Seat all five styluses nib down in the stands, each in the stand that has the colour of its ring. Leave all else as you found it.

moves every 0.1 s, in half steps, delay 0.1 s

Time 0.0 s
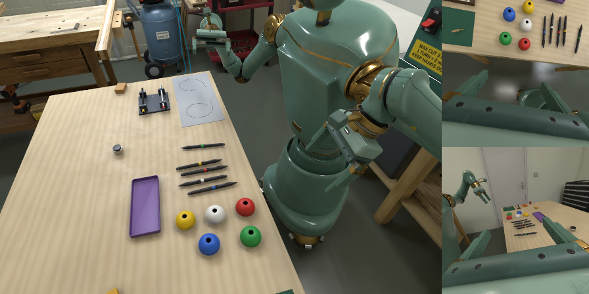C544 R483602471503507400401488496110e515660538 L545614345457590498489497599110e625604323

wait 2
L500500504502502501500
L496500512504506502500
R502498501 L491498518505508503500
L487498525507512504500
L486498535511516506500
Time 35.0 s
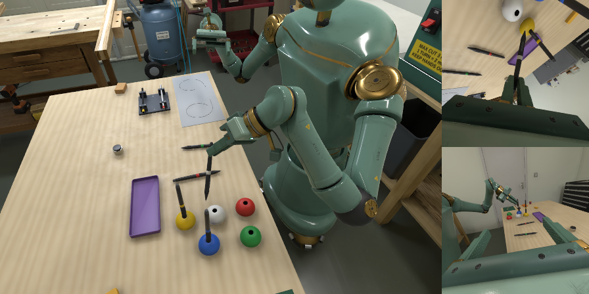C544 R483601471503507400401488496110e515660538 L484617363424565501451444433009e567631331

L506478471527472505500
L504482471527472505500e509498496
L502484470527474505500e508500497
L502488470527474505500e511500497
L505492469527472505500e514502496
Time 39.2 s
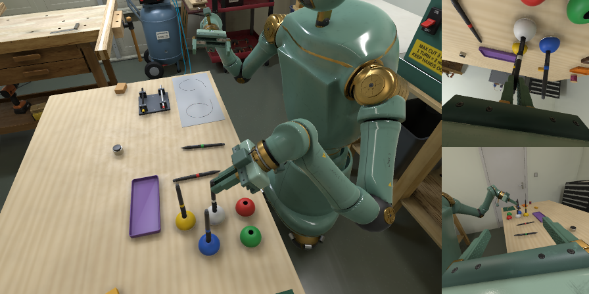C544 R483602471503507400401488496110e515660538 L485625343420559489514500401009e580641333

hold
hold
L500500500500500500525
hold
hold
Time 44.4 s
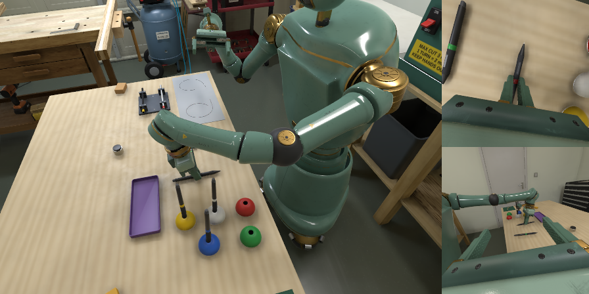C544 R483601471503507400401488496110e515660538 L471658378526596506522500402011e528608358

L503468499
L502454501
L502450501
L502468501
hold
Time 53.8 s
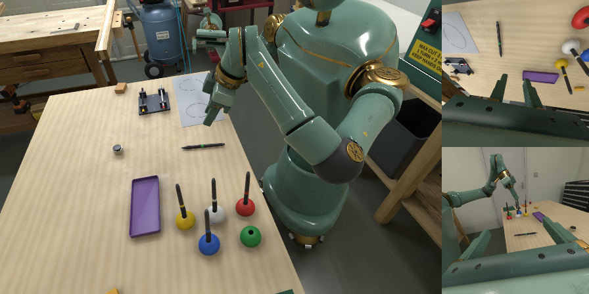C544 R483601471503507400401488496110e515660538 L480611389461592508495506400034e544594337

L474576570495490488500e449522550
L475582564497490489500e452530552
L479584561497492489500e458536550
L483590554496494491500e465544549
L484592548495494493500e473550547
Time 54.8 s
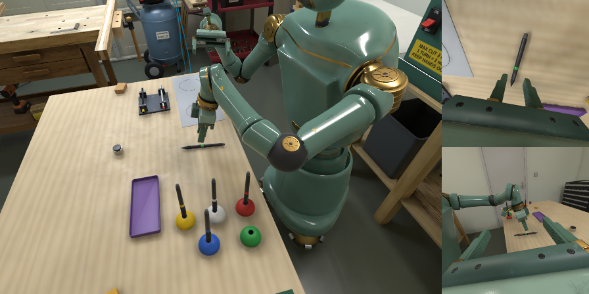C544 R483602471503507400401488496110e515660538 L473646410474597498508500400034e530610355

L502500501
hold
hold
hold
L502516501
L504534502
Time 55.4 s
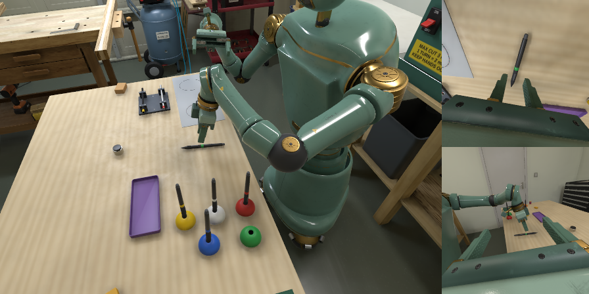C544 R483601471503507400401488496110e515660538 L473647410474597498507500400034e530610355

L503540499
L503538499
L502530501
L502518501
L500510500
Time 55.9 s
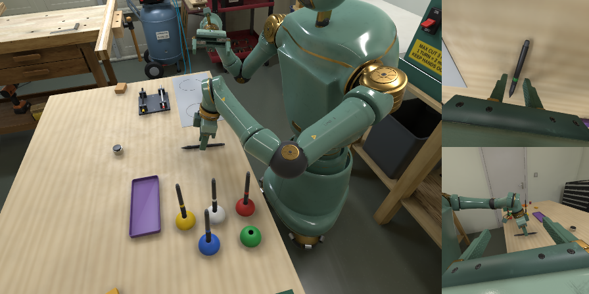C544 R483601471503507400401488496110e515660538 L473656411474597498507500400034e531617356

L500506500
hold
hold
L502498501500502500466
hold
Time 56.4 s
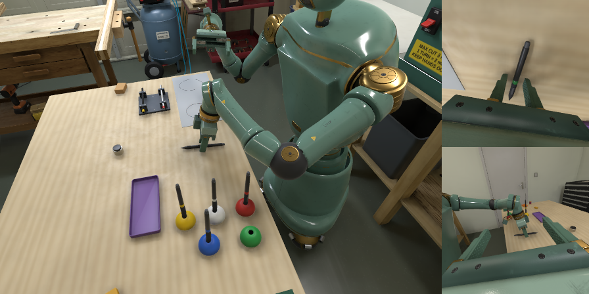C544 R483601471503507400401488496110e515660538 L473658411474597498507500400034e532618356

hold
hold
L501492498
L501476498
L502460501
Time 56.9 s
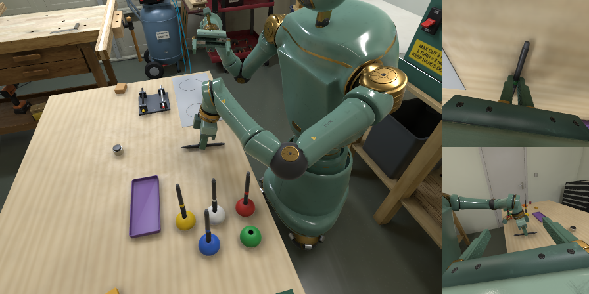C544 R483602471503507400401488496110e515660538 L473655410474597499506500400011e531616355

L504450502
L502458501
L500480500
hold
hold
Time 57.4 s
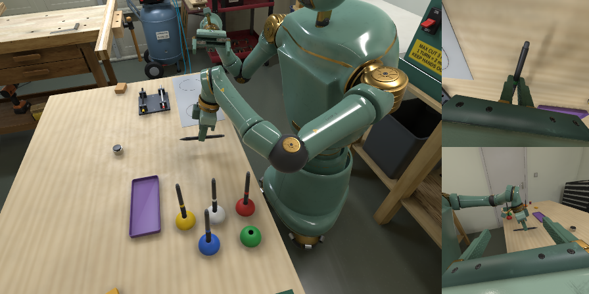C544 R483602471503507400401488496110e515660538 L473648411475597499507500400011e530610355

L502486496494504503500e499498502
L502476492488510505500
L503476486483518507500
L504482480479522509500
L503486477477524510500
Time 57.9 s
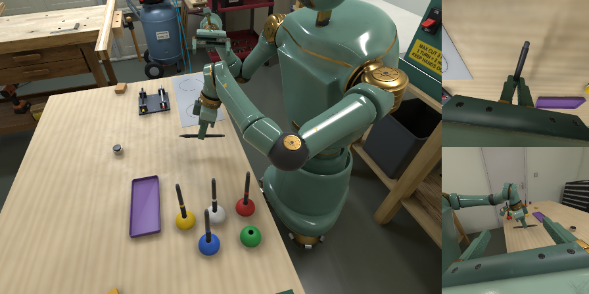C544 R483602471503507400401488496110e515660538 L474643407468594491495489401011e530608354

L503488477474526511500
L504490475474526511500
L506490471474524511500
L507488470474524511500
L505486469473524513500
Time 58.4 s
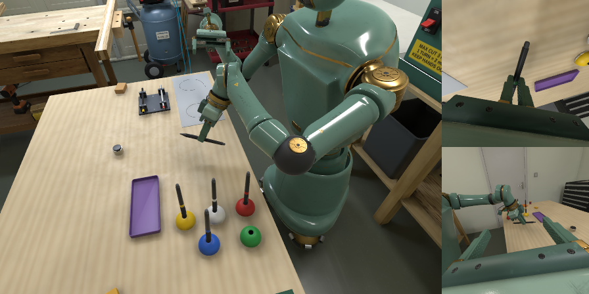C544 R483601471503507400401488496110e515660538 L474641401456587479476466409011e532607351

L506484467475522514500
L507482465475522514500
L509478462473522513500e526514473
L509474457472522515500e531516471
L509468453472520515500e537506463
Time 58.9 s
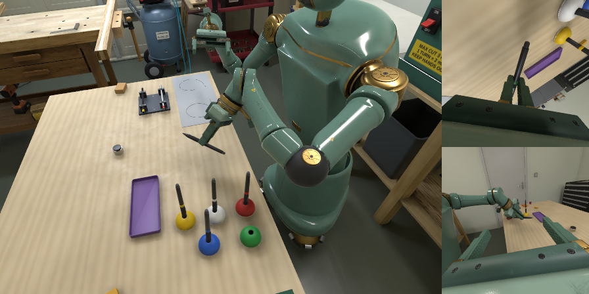C544 R483601471503507400401488496110e515660538 L476635390438573470463439430011e540610342

L512460447474520516500
L517450439473518517500
L518444431470516518500
L520436423471516516500
L522430419471516516500
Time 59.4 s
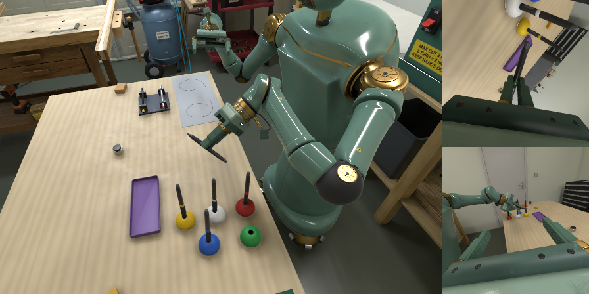C544 R483602471503507400401488496110e516660538 L480621372423553466464418455011e556608329

L525430418471514516500
L527432419469514515500
L526436421468514513500
L527442428467514512500
L524452438466516509500
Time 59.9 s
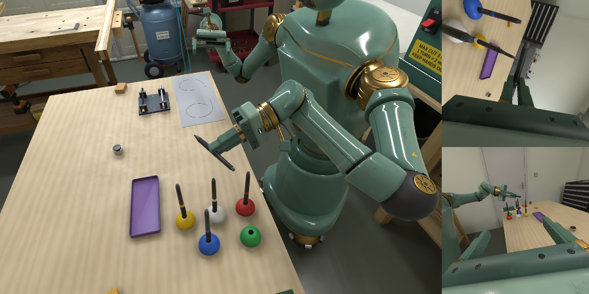C544 R483601471503507400401488496110e516660538 L487604351412532465471405485011e583603319

L522464446467516507500
L521472452467516507500
L520478458468518506500
L518486466467518503500
L517492473467518503500
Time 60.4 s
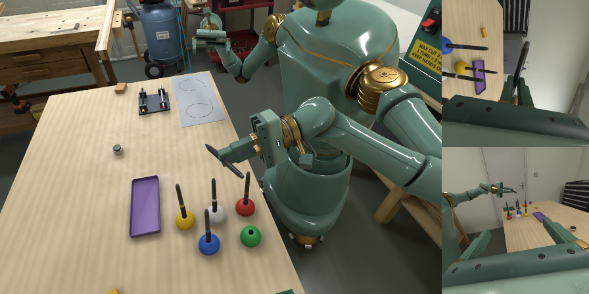C544 R483601471503507400401488496110e516660538 L491597339406519471476404516011e602600318

L515496476467520503500
L516500479469520504500
L516502483469520504500
L515506485468520501500
L512510486468520501500
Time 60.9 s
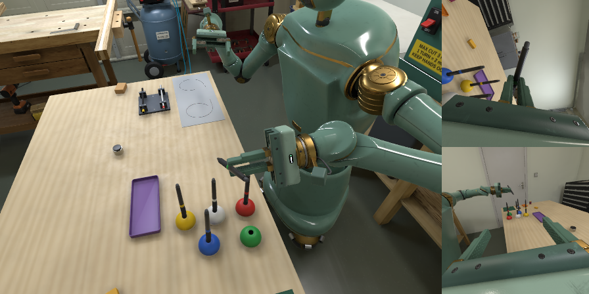C544 R483601471503507400401488496110e516660538 L495598333401508486486416552011e620596321

L513510489470520502500
L512512490470520500500
L512514490470520500500
L512516490470522502500
L513516493470522500500
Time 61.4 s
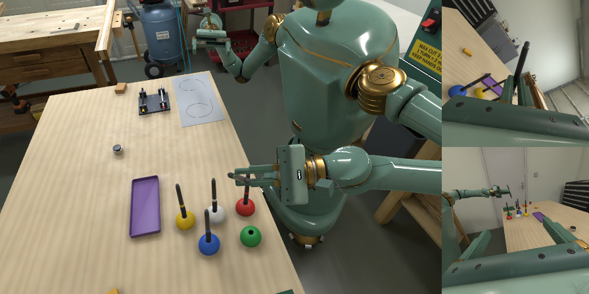C544 R483601471503507400401488496110e516660538 L498601330400505502498432573011e625594323

L512518495473518499500
L511518497475518500500
L511518497474520502500
L512522495472520501500
L512524495472522501500
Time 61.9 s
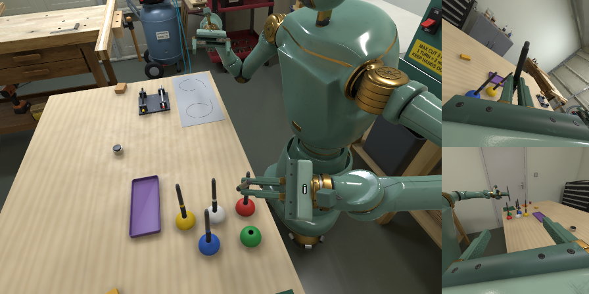C544 R483601471503507400401488496110e516660538 L501607328402508521515455588011e627597324

L511528497471524498500
L512530499470524500500
L512532499470524500500
L513534498471524498500
L513538498471524498500
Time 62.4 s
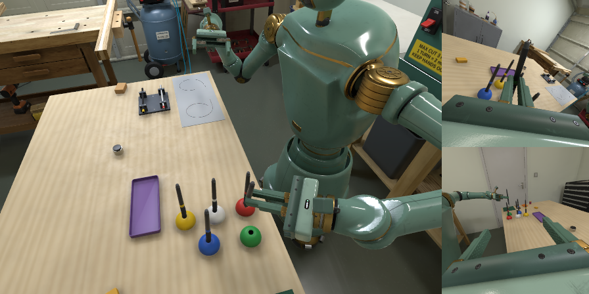C544 R483601471503507400401488496110e516660538 L505615328409516539536480591011e625597323

L512542499473524499500
L510546498473522499500
L508546497478518500500
L506540501487512500500
L504524500494506499500
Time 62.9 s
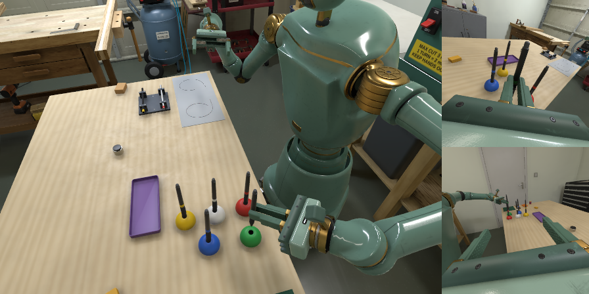C544 R483601471503507400401488496110e516660538 L507627327418525551552499585011e620598321

L502508501
hold
hold
L500500500
hold
hold
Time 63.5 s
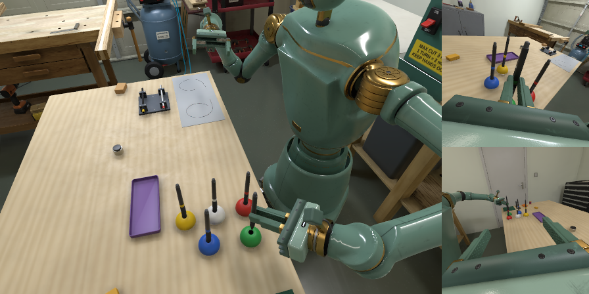C544 R483601471503507400401488496110e516660538 L507629327418526551553500585011e619598321

L502498501
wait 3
L500504500499500502500
L500508500
L499510502
L499510502
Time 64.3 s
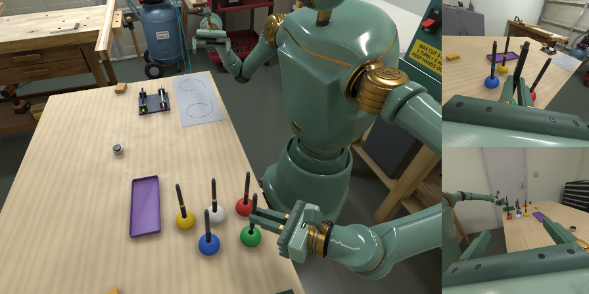C544 R483601471503507400401488496110e516660538 L507630327418526551553500585011e619598321

L500510500
L502510501
L502510501
L500510500
L500512500
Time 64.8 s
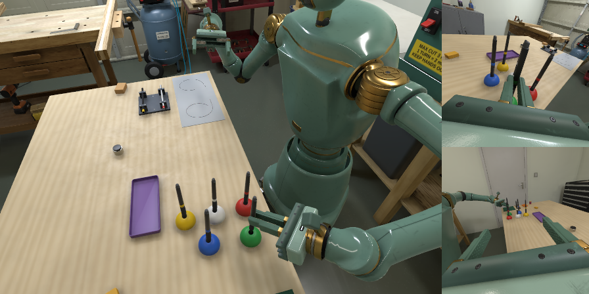C544 R483601471503507400401488496110e516660538 L507633327418526551553500585011e618598321

L502512501
L502510501
L500510500
L500510500
L500510500
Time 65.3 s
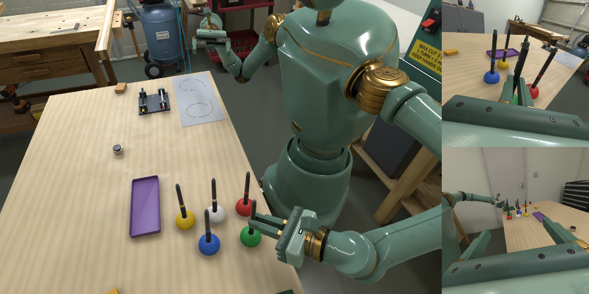C544 R483601471503507400401488496110e516660538 L507636327418526551553500585011e617599320

L500508500
L500508500
L502508501
L500498500
L500498500
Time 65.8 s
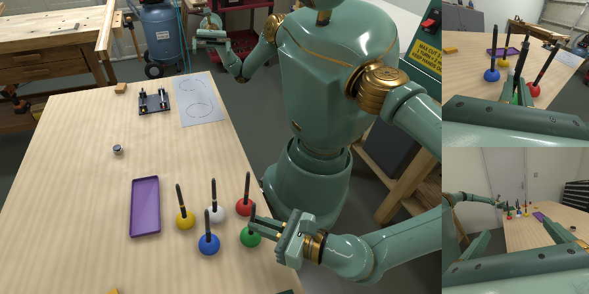C544 R483601471503507400401488496110e516660538 L507638327418525551553500585011e617599320

hold
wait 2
L502500501
L502500501500500500523
hold
hold
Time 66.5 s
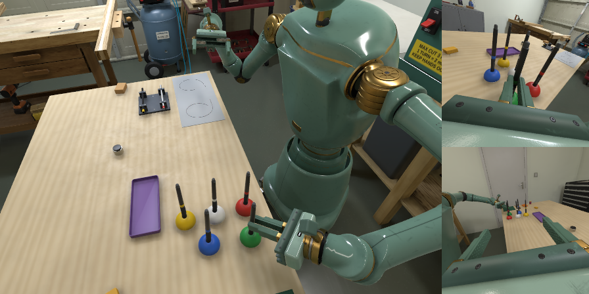C544 R483601471503507400401488496110e516660538 L507638327418526551553500585033e617599320

hold
hold
L513492493
L533480481
L555468468
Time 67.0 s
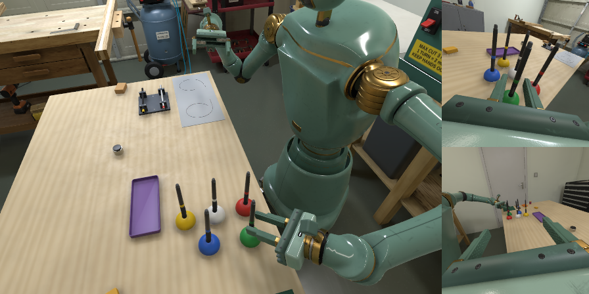C544 R483602471503507400401488496110e516660538 L508638327418526551553500585034e618599320

L575462456500500500540
L572464457500502500540
L558470467500502500540
L533482481499500502513
L514492491
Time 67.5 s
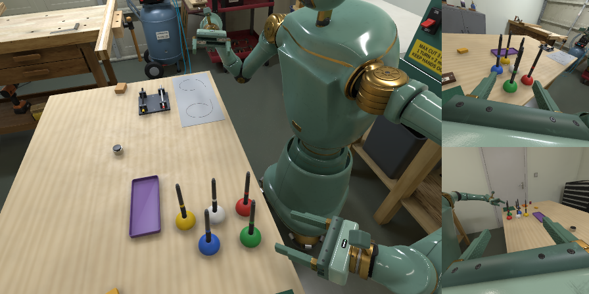C544 R483601471503507400401488496110e516660538 L524629317418526551553500585076e629597325

hold
hold
hold
hold
hold
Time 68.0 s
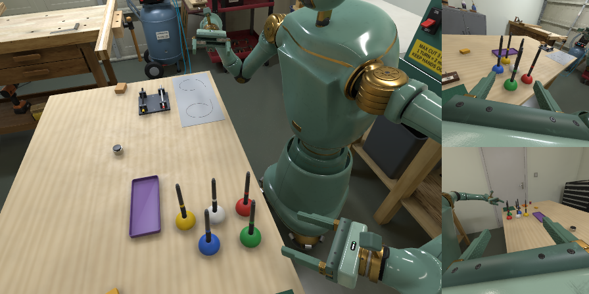C544 R483601471503507400401488496110e516660538 L526628315418526551553501585080e630596325

hold
hold
hold
hold
hold
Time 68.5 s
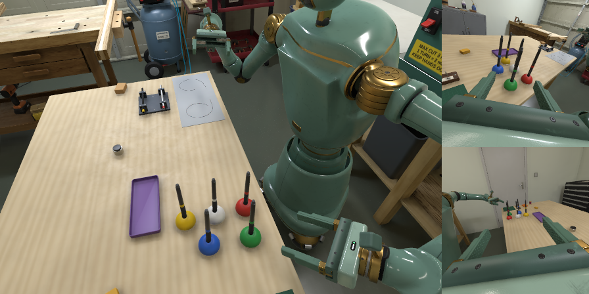C544 R483601471503507400401488496110e516660538 L526628315418526551553501585080e630596325

done
